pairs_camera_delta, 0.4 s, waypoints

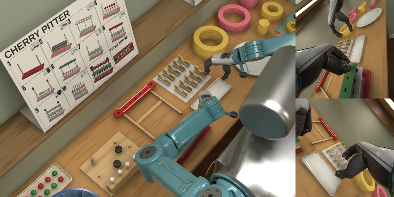R 280 -99 1591, -6 55 83, -89 -41 21, 53, tips 15 13 125, 24 80 126, 6 81 126. L 220 47 1511, 0 52 85, 9 85 -52, 9, tips 15 -33 125, 24 -57 126, 6 -59 125. Base. Camera 1383, 0 -58 -82

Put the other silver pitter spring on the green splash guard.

R: position x=+0 y=+1 z=+0 grip=+1 thumb thumb_x=+0 thumb_y=-1 thumb_z=+0 index index_x=+0 index_y=+0 index_z=+0 middle middle_x=+0 middle_y=+0 middle_z=+0 | L: position x=+0 y=+0 z=+1 rotation rx=+0.0 ry=+0.3 rz=+0.4 grip=+16 thumb thumb_x=+0 thumb_y=+7 thumb_z=+0 index index_x=+0 index_y=-10 index_z=-1 middle middle_x=+1 middle_y=-8 middle_z=+0 | base forward=-1 left=+0 turn_left=+0.0
